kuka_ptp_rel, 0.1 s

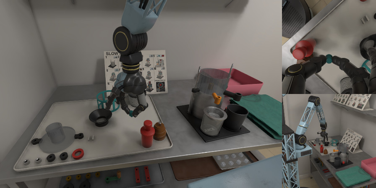R joints -16 28 12 123 -12 29 -5, 539 238 144, 1 1 -100, 74 67 1, 10, tips 0 -18 175, 30 101 173, 0 16 178, -30 94 176. Torso joints 581. Camera 83 333 500, 83 -24 -51, -28 -96 1

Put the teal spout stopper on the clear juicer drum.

PTP_REL {A1 2.49, A2 -1.51, A3 0.18, A4 1.60, A5 0.33, A6 -0.14, A7 -2.26}
GRIP(0.0)
SET_index({index_x 0.0, index_y -2.9, index_z 1.6})
